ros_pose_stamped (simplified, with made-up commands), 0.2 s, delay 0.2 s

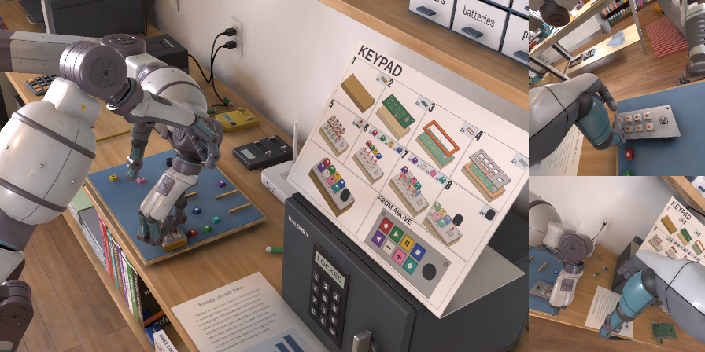R 498 -546 340, 0 0 -100, 100 0 0, 119, tips 21 -14 152, 30 130 154, 6 130 155. L 511 -412 60, 9 6 -99, 88 47 11, 12, tips 25 -35 136, 26 -80 136, 8 -54 93. Camera 243 -1536 1018, 34 75 -57, 92 -40 1
right_pose: {position: {x: 0.4979, y: -0.5460, z: 0.3398}, orientation: {x: -0.707, y: -0.707, z: -0.001, w: 0.000}}
right_gripper: {position: 0.1190}
right_thumb: {thumb_x: 0.0213, thumb_y: -0.0135, thumb_z: 0.1519}
right_index: {index_x: 0.0300, index_y: 0.1296, index_z: 0.1536}
right_middle: {middle_x: 0.0057, middle_y: 0.1302, middle_z: 0.1545}
left_pose: {position: {x: 0.5106, y: -0.4121, z: 0.0598}, orientation: {x: 0.514, y: 0.856, z: 0.048, w: 0.024}}
left_gripper: {position: 0.0117}
left_thumb: {thumb_x: 0.0249, thumb_y: -0.0351, thumb_z: 0.1362}
left_index: {index_x: 0.0260, index_y: -0.0800, index_z: 0.1356}
left_middle: {middle_x: 0.0085, middle_y: -0.0544, middle_z: 0.0930}

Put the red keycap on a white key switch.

right_pose: {position: {x: 0.4981, y: -0.5456, z: 0.3398}, orientation: {x: -0.707, y: -0.707, z: 0.000, w: 0.000}}
left_pose: {position: {x: 0.5470, y: -0.4029, z: 0.0624}, orientation: {x: 0.254, y: 0.967, z: 0.027, w: 0.007}}
left_gripper: {position: 0.0111}
left_thumb: {thumb_x: 0.0240, thumb_y: -0.0362, thumb_z: 0.1338}
left_index: {index_x: 0.0260, index_y: -0.0801, index_z: 0.1356}
left_middle: {middle_x: 0.0085, middle_y: -0.0544, middle_z: 0.0931}
